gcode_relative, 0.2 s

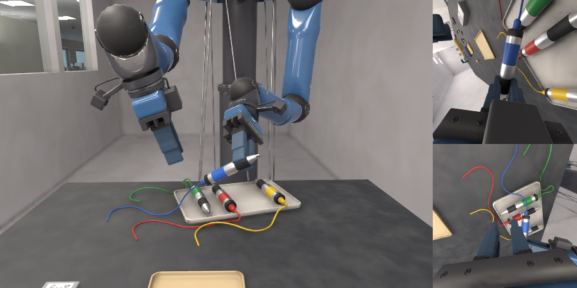R 653 -94 1003, -24 27 -93, -96 -20 19, 24. L 575 31 965, 83 1 -56, -48 52 -70, 19. Camera 1214 42 1158, -97 -10 -24, -10 99 -1

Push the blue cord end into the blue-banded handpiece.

T2 G91 G1 X-9.1 Y0.6 Z-1.9 A4.4 B13.3 C-5.4 S0.0
